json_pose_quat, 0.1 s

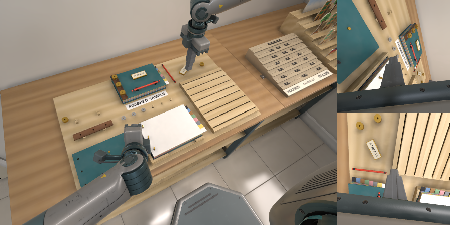R 672 -84 122, 0 0 -100, -100 1 0, 0. L 510 241 105, 74 -25 -62, 57 -26 78, 0. Base. Camera 201 310 695, 45 -30 -84, -47 -88 6
{"right": {"position": [0.672, -0.084, 0.122], "rotation": [0.001, -0.705, 0.709, 0.001], "gripper": 0.000}, "left": {"position": [0.510, 0.241, 0.105], "rotation": [0.345, 0.748, 0.502, 0.263], "gripper": 0.000}, "base": [0.000, 0.000, 0.000]}

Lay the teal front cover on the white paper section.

{"right": {"position": [0.673, -0.085, 0.122], "rotation": [0.002, -0.705, 0.709, 0.001]}, "left": {"position": [0.491, 0.278, 0.095], "rotation": [0.264, 0.756, 0.564, 0.202]}}
